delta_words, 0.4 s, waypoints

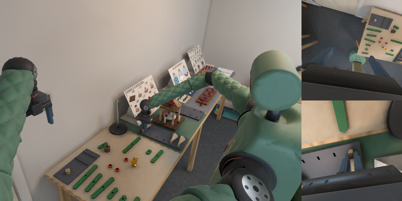R 10 1010 1301, -1 100 -2, -88 0 48, 13. L -366 477 584, 0 100 0, 51 0 86, 110. Base. Camera 1051, 3 50 86, 100 -6 0

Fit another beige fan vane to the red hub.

R right 20 up 158 away 21 ccw 7 close 13 L right 0 tipaway 0 B500500500
